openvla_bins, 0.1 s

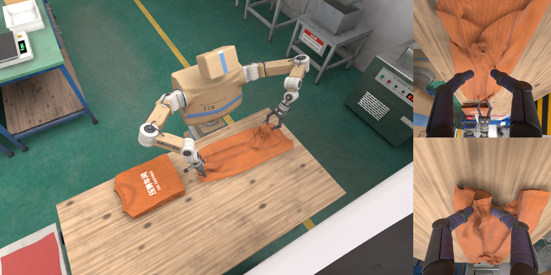R -21 200 1472, 24 43 87, -42 -76 49, 32, tips 0 -24 146, 0 24 147. L 399 -74 1539, -33 68 66, 53 71 -46, 31, tips 0 24 146, 0 -23 146. Base. Camera 2178, 1 -55 -83

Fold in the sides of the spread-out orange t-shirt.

128 128 128 128 128 128 63 128 128 128 128 128 128 128 128 128 128 128 128 62 128 128 128 128 128 128 128 128 128
